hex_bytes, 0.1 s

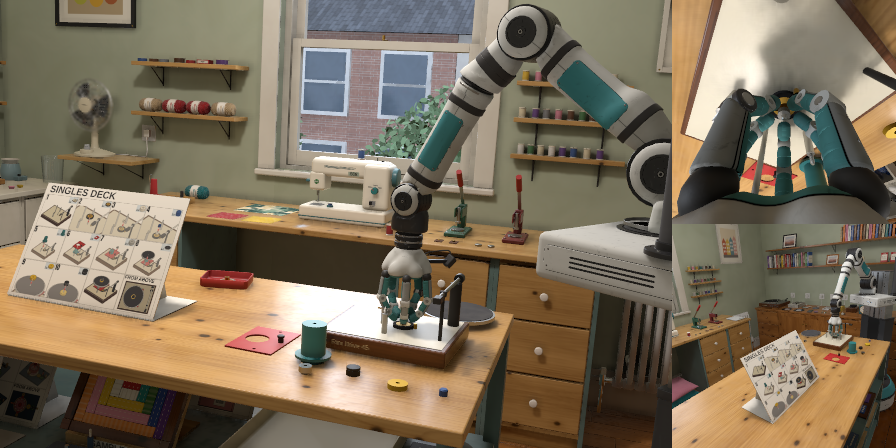R 171 470 1575, 0 100 0, -65 0 -76, 25, tips 0 -21 147, 19 -6 146, 12 16 146, -12 16 146, -20 -6 147. Base. Camera 538, 1 17 98, 100 -5 0

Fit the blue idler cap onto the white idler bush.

7FF801769800800800D518007F47FE81C7F18028008008007F6818800800800800800800800
